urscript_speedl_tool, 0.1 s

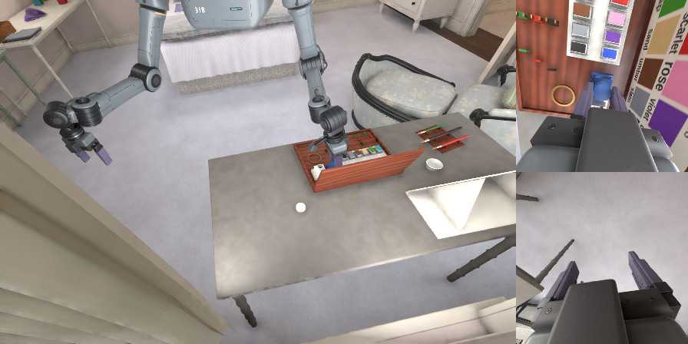R -682 622 649, 0 100 0, -97 0 23, 94. L 241 703 646, 20 98 4, 20 0 -98, 33. Base. Camera 789, -7 75 65, 100 9 0

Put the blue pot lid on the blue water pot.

speedl(in_tool([0.000, 0.000, 0.000, 0.00, 0.00, 0.00]), a=5) # right
rq_move(0) # right
speedl(in_tool([-0.001, 0.001, 0.010, 0.00, 0.00, 0.00]), a=5) # left
rq_move(193) # left
set_base([0.000, 0.000, 0.00])
